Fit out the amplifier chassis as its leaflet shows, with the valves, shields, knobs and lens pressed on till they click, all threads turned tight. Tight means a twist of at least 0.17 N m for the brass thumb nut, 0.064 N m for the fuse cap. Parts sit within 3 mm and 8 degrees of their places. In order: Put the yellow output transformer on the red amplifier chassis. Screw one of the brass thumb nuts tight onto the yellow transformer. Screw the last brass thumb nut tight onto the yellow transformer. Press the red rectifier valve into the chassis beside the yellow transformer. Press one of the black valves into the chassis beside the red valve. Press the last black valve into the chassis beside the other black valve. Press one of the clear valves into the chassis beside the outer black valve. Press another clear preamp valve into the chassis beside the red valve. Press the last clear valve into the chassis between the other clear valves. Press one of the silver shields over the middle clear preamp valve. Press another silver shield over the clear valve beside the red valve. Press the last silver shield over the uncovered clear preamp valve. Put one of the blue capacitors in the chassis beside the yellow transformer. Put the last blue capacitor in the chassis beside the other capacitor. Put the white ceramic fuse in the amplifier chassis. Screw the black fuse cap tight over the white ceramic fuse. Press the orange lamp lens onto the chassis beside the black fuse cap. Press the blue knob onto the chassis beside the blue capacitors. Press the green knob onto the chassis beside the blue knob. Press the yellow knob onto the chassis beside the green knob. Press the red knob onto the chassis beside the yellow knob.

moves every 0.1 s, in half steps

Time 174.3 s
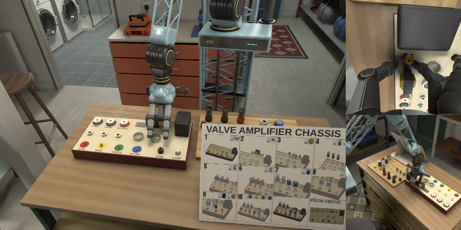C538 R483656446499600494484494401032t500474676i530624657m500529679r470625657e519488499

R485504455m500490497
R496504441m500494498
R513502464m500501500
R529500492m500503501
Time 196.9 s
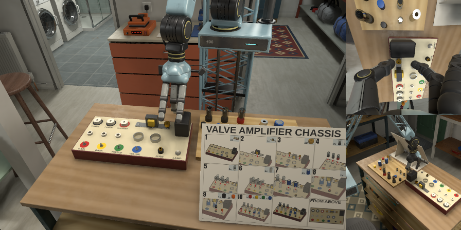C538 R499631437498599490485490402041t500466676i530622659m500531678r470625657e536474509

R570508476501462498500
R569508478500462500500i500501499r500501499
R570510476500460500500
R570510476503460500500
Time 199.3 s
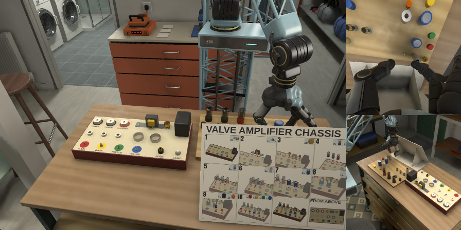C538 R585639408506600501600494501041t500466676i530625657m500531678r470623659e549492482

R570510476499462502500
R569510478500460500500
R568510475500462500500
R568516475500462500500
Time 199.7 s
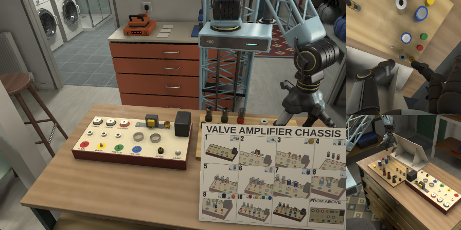C538 R599641404505600502595494529041t500466676i530625657m500531678r470623659e553498476

R567530477500462500500
R560550479500466500500
R538570484497478500500
R513580493
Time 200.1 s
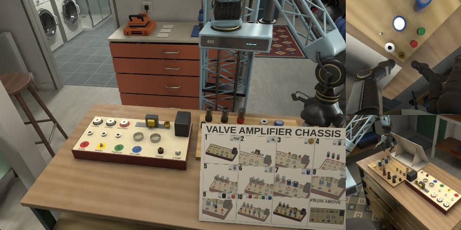C538 R611649400504600503586495551041t500466676i530625657m500531678r470623659e558508467

R500568497
R494546498
R492524497
R491512495501500498500
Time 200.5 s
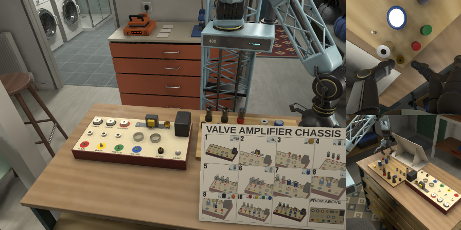C538 R612659400504600502586496551041t500466676i530625657m500531678r470623659e558513464

hold
hold
hold
hold
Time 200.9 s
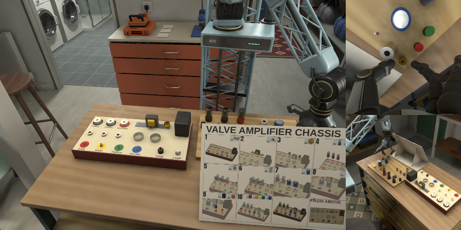C538 R610660400505600503586494551041t500466676i530625657m500531678r470623659e556514464

hold
hold
hold
hold
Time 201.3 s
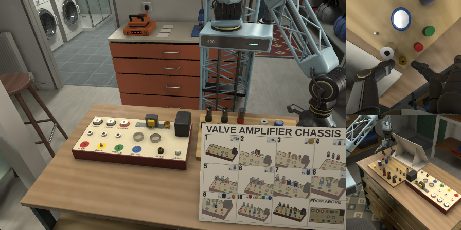C538 R610660400505600503586494551041t500466676i530625657m500531678r470623659e558514464

R508504499
R508504499
R507504498
hold
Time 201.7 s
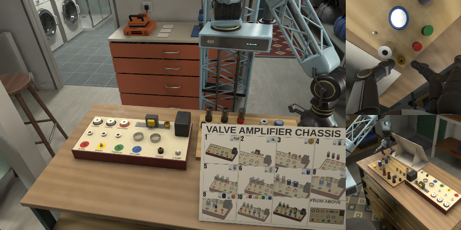C538 R611660400505600502586495551041t500466676i530625657m500531678r470623659e559514464

hold
R500506497m500499500
R497518495t500503500m500496500
R493528492t500507500m500492500
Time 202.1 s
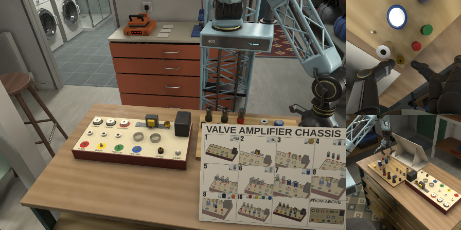C538 R612660400504600502586495551040t500467676i530625657m500530678r470623659e559515463

R491532493t500510500m500490500
R492526494t500511500m500493500
R494516495t500498500m500494500
Rt500501500m500497499
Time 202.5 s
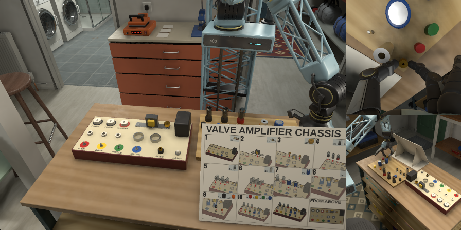C538 R611665399504600502586495551022t500475676i530625657m500521679r470623659e557518462

R495506496t500507497i500496503m500487495r500499500
Rt500514495i500493506m500480491r500495504
Rt500510497i500492506m500486495r500492507
R504500498t500510497i500492506m500486495r500493505
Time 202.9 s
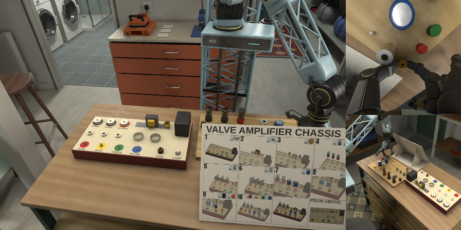C538 R610665399505600503586494551018t500476675i530618662m500518677r470615665e557518462

R506482499i500492506m500485495r500495504
R504462498t500510497i500492505m500484494r500495503
R498436499500502500500t500511497i500492505r500494504
R488422503500508500500i500492505m500483493r500495503
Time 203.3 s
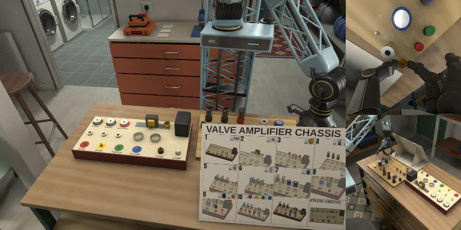C538 R610657399505600502586495551018t500476675i530608669m500518677r470608670e557512465

R457432512500520500500t500512496i500492505m500481492r500495503
R427456521500532500500t500514495i500492505m500478491r500496502
R409478522503538500500t500516494i500492504m500476489r500496502
R404488524503538500500t500518493m500473487r500496502
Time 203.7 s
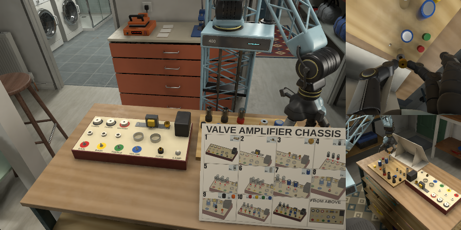C538 R597646404505600501594495533018t500477675i530599675m500518677r470603673e550501474

R403494522501538498500i500496501r500496502
R403492525500540500500i500498501r500496502
R406492525502540501500
R409492524502538501500
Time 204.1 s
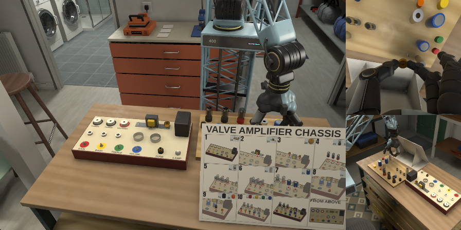C538 R576643410506600499600494504017t500477675i530595676m500517677r470598675e542493482

R412492524502538501500r500498501
R413490525502538501500
R418490526502538501500
R421490529502538501500
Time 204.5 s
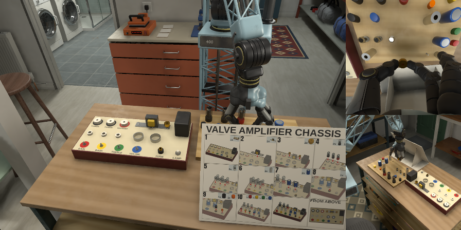C538 R555642415506600498597494476017t500477675i530595676m500517677r470597676e538487490

R422488527500538503500
R413490525500538503500
R406492525502538501500
R405494526503538500500
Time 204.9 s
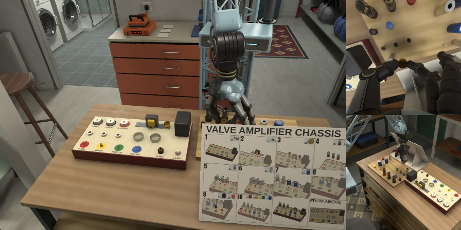C538 R538639422505600497586495450017t500477675i530595676m500517677r470597676e534483497

R406492525502540501500
R410492526500540500500
R416490525499538502500
R410490526500538503500
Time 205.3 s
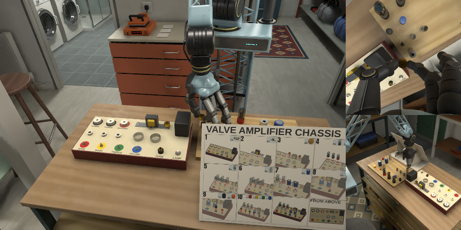C538 R518636427504600496568494427017t500477675i530595676m500517677r470597676e529480503

R408490526502538501500
R410492526500538500500
R409492527500538500500
R410490526502538501500
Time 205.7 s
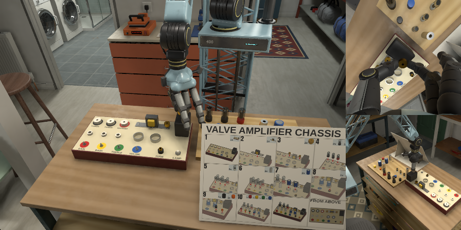C538 R498634433503600495545494411017t500477675i530595676m500517677r470597676e524479508

R410490526502540501500
R410490526500540503500
R409490527499538502500
R409490524500538500500
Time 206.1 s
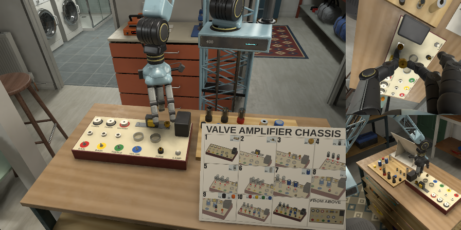C538 R479631439501600495518495402017t500477675i530595676m500517677r470597676e520478512

R410496526500538500500
R412506524502538501500
R426534523502532501500
R441564517500526503500
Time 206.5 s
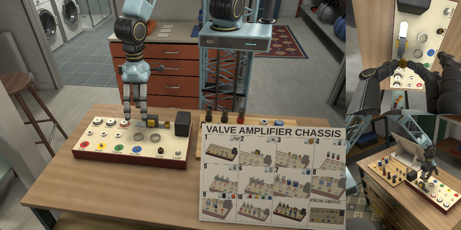C538 R460633445500600495491495401017t500477675i530595676m500517677r470597676e514482512

R467582509
R493582502499504502500
R506562499
R504540498
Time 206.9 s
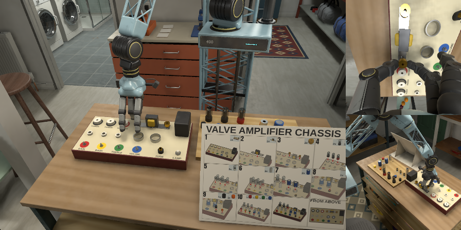C538 R456649446499600495484495401017t500477675i530595676m500517677r470597676e507490505

R502520497
R504514498
Rm500474488r500499500
hold
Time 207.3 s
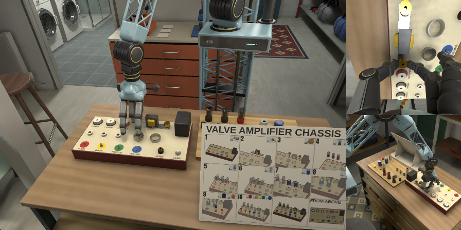C538 R456652446499600495485494401017t500477675i530595676m500517677r470596676e506491504

hold
Rr500499500
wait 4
R498500499
hold
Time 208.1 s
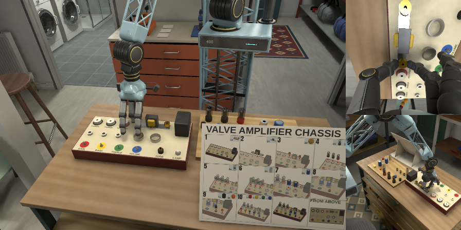C538 R456651446499600494485494401017t500477675i530595676m500517677r470595676e506491504

R498502499
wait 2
R503500500
R503502500501500498500
R502508501
